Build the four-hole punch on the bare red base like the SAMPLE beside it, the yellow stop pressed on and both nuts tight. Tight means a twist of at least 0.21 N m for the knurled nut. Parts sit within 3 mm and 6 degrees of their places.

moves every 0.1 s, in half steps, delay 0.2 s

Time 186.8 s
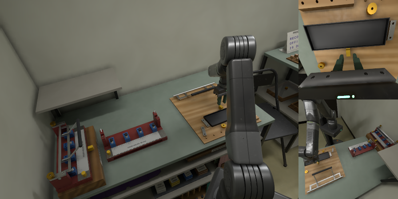C539 R590700472500600500407500464029e568579406

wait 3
R499500498
R497500497
hold
hold
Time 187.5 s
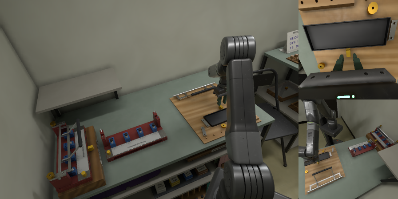C539 R590700472500600500407500464029e568580406

hold
R501510496
R501522496
R501532498
R501530498
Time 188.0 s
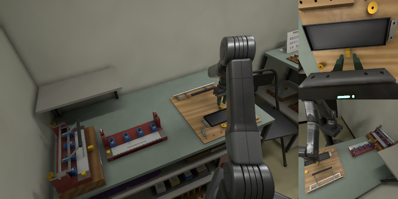C539 R590702471500600500407500464029e568581407

R501526498
R501518498
R501510498
hold
